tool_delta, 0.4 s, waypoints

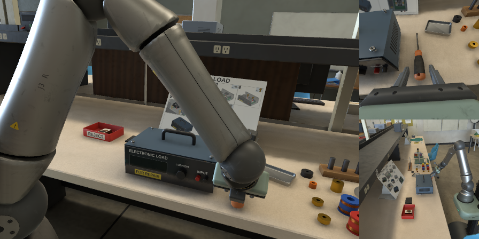R 170 341 514, 24 71 67, 94 0 -34, 52. Base. Camera 388, 2 30 95, 100 -6 0

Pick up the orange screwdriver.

R490500531501502500500 B500500500
